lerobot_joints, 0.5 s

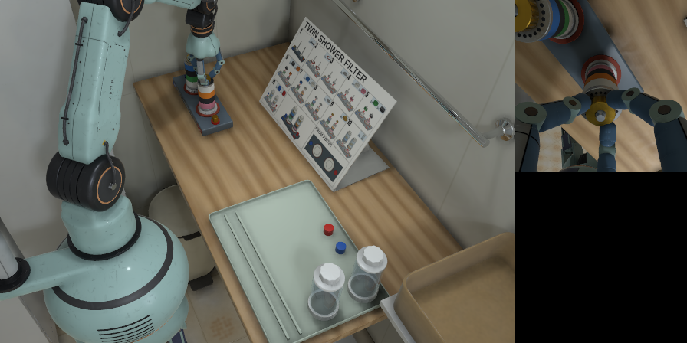R joints 43 26 93 7 55 102, 378 -352 1003, 0 0 -100, -85 -52 0, 25, tips 0 -20 146, 19 4 146, -14 17 146. Torso joints 278. Base. Camera -811 -107 1950, 63 -22 -75, -32 -95 1
{"j1.pos": 42.8, "j2.pos": 26.2, "j3.pos": 93.0, "j4.pos": 6.7, "j5.pos": 55.4, "j6.pos": 102.2, "grip.pos": 17, "thumb_x.pos": 0.0, "thumb_y.pos": -20.3, "thumb_z.pos": 146.2, "index_x.pos": 18.6, "index_y.pos": 4.0, "index_z.pos": 145.8, "middle_x.pos": -14.2, "middle_y.pos": 16.7, "middle_z.pos": 145.9, "t1.pos": 278.3, "forward.pos": 0.0, "left.pos": 0.0, "turn_left.pos": 0.0}

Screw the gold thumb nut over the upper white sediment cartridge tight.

{"j1.pos": 42.8, "j2.pos": 26.1, "j3.pos": 93.1, "j4.pos": 6.7, "j5.pos": 55.5, "j6.pos": 102.4, "grip.pos": 40, "thumb_x.pos": 0.0, "thumb_y.pos": -34.9, "thumb_z.pos": 146.3, "index_x.pos": 32.3, "index_y.pos": 18.9, "index_z.pos": 145.9, "middle_x.pos": -30.0, "middle_y.pos": 18.5, "middle_z.pos": 146.0, "t1.pos": 278.3, "forward.pos": -0.1, "left.pos": 0.0, "turn_left.pos": 0.0}
